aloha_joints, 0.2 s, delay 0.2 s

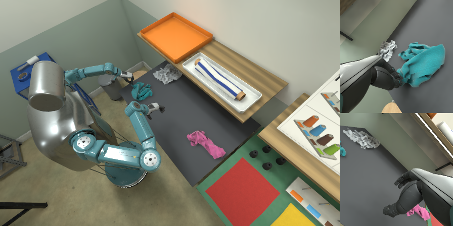R joints 81 53 -75 135 47 -91 77, 444 -182 202, 0 0 -100, 100 0 0, 69, tips 15 5 125, 21 88 126, 4 88 126. L joints 27 58 -32 113 48 -58 18, 480 293 71, 0 1 -100, -93 37 0, 0, tips 15 -44 124, 22 -50 126, 4 -41 122. Torso joints 296. Base. Camera 307 -707 1073, 21 47 -86, 79 -60 -13
[0.476, 1.018, -0.557, 1.980, 0.844, -1.019, 0.308, 0.00, 0.015, -0.044, 0.124, 0.022, -0.050, 0.126, 0.004, -0.041, 0.122, 1.407, 0.925, -1.311, 2.358, 0.822, -1.582, 1.352, 0.71, 0.015, 0.005, 0.125, 0.021, 0.088, 0.126, 0.004, 0.088, 0.126, 0.296, 0.000, 0.000, 0.000]

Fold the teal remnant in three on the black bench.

[0.512, 1.022, -0.541, 2.018, 0.863, -1.083, 0.346, 0.00, 0.018, -0.067, 0.112, 0.019, -0.031, 0.117, 0.005, -0.038, 0.120, 1.406, 0.925, -1.311, 2.358, 0.822, -1.582, 1.352, 0.72, 0.015, 0.004, 0.124, 0.021, 0.088, 0.126, 0.004, 0.089, 0.125, 0.296, 0.000, 0.000, 0.000]
